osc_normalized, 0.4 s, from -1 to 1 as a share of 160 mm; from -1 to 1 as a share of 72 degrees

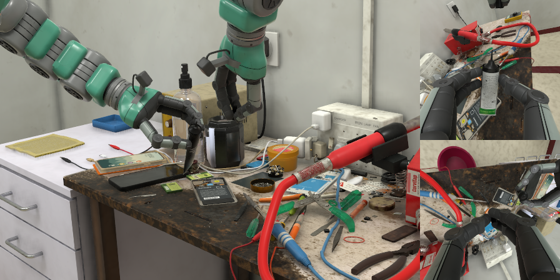R 738 -67 220, 22 37 -90, 9 91 40, 0, tips 0 -6 145, 12 5 145, -12 10 147. L 757 72 150, 35 -82 -45, -90 -16 -40, 25, tips 0 21 145, 12 -20 146, -12 -21 146. Camera -93 -848 505, 67 69 -28, 70 -71 -4

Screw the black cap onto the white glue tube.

[0.026, 0.207, -0.037, 0.102, -0.085, 0.124, 1.00, 0.000, 0.000, 0.000, 0.000, 0.000, 0.000, 0.000, 0.000, 0.000, 0.030, -0.242, 0.017, 0.000, 0.003, 0.004, 0.84, 0.000, 0.000, 0.000, 0.000, 0.000, 0.000, 0.000, 0.000, 0.000]
